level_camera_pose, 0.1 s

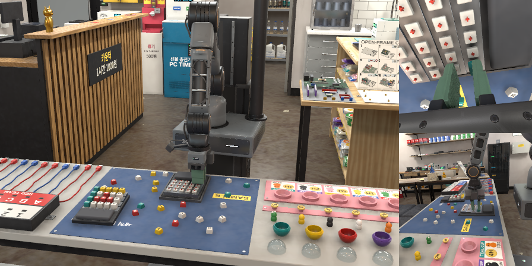R 0 609 1376, 0 100 1, 18 -1 98, 21. Base. Camera 651, 0 31 95, 100 0 0
R500652594500600501518499598021 B500500500

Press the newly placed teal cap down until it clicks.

R500648593500600500517500598026
